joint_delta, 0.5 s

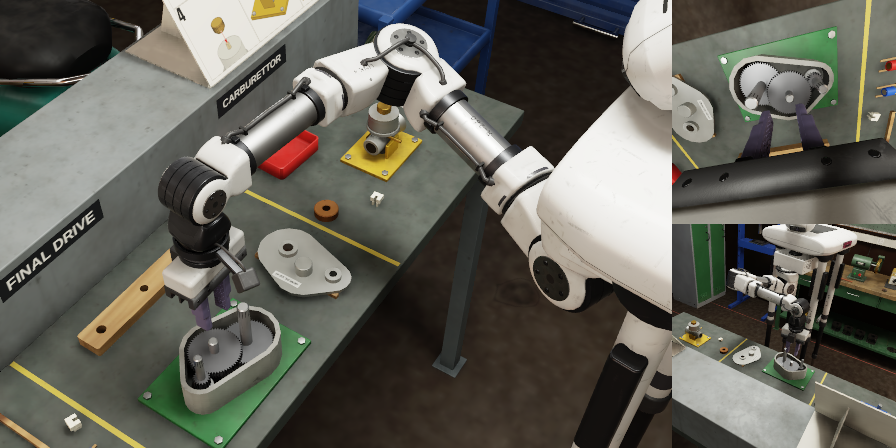R joints 15 106 -86 106 107 -89 83, 605 304 987, -1 0 -100, -15 99 1, 30. Torso joints 619. Base. Camera 11 752 1919, 45 -53 -72, -76 -65 0

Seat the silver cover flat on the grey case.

R688484565591510463287511 B500500500
